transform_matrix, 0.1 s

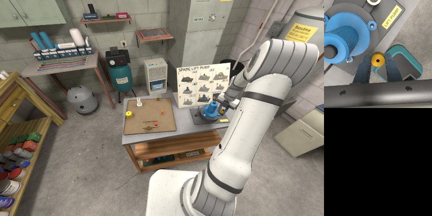R 538 -213 136, 0 0 -100, -64 -77 0, 25. Base. Camera 3 154 730, 67 4 -74, 6 -100 0
matrix: 0.768 -0.640 0.000 0.538 -0.640 -0.768 0.001 -0.213 -0.001 -0.001 -1.000 0.136; gripper: 0.025
base: 0.000 0.000 0.000

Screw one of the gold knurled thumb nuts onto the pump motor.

matrix: 0.770 -0.638 0.001 0.563 -0.638 -0.770 -0.004 -0.234 0.003 0.002 -1.000 0.118; gripper: 0.019
